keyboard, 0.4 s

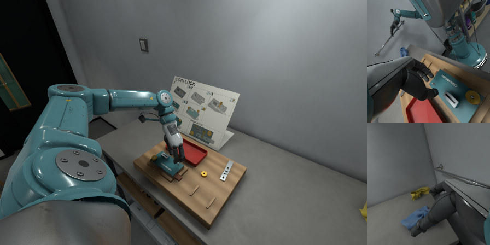R 443 344 -104, -16 53 84, 97 -6 22, 96, tips 15 -12 123, 21 106 124, 4 106 125. L -38 461 451, 1 100 0, -55 0 84, 31, tips 15 -24 124, 24 -70 125, 6 -70 125. Base. Head 55 34. Camera 571, 0 55 83, 100 0 0

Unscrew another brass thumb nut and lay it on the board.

L> a68 w21 e27 index -1 0 0
